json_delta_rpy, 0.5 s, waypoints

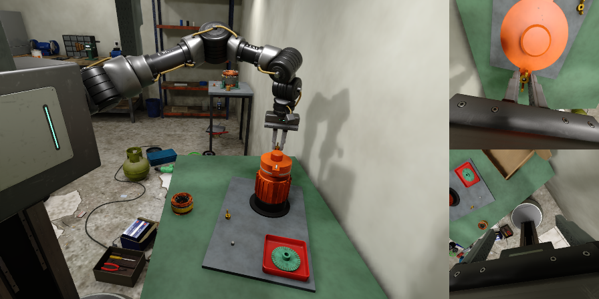R 452 -64 1354, 0 0 -100, 0 -100 0, 110. L 532 572 1003, 0 0 -100, -98 -20 0, 17. Base. Camera 647 -216 1372, -33 83 -45, 92 39 4

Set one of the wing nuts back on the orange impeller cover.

{"right": {"position": {"x": 0.3, "y": 0.6, "z": -0.1}}, "left": {"position": {"x": 0.2, "y": 0.2, "z": -1.2}, "rotation": {"roll": 0.0, "pitch": 0.0, "yaw": -0.1}, "grip": 0.29}}
